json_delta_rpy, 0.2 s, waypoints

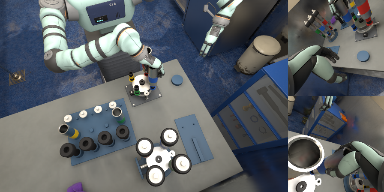R 537 93 1008, 1 1 -100, 64 76 1, 34, tips 14 16 104, 19 62 105, 5 62 105. L 502 358 1002, 0 0 -100, -71 71 0, 43, tips 13 -11 104, 20 -67 105, 5 -67 105. Base. Camera 878 -62 1578, -40 13 -91, 35 94 -2

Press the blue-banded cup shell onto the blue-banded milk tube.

{"right": {"position": {"x": -0.4, "y": -0.1, "z": -5.6}, "rotation": {"roll": -0.1, "pitch": 0.1, "yaw": 0.0}, "grip": 0.23, "thumb": {"thumb_x": 0.0, "thumb_y": 27.0, "thumb_z": -8.0}, "index": {"index_x": -1.5, "index_y": -14.3, "index_z": -3.8}, "middle": {"middle_x": -0.1, "middle_y": -12.7, "middle_z": -4.1}}, "left": {"position": {"x": 0.3, "y": -0.1, "z": -0.1}, "thumb": {"thumb_x": 0.4, "thumb_y": 0.0, "thumb_z": 0.0}, "index": {"index_x": 0.0, "index_y": -0.1, "index_z": 0.0}, "middle": {"middle_x": -0.1, "middle_y": 0.3, "middle_z": 0.0}}, "base": {"forward": -0.2, "left": 0.0, "turn_left": 0.0}}
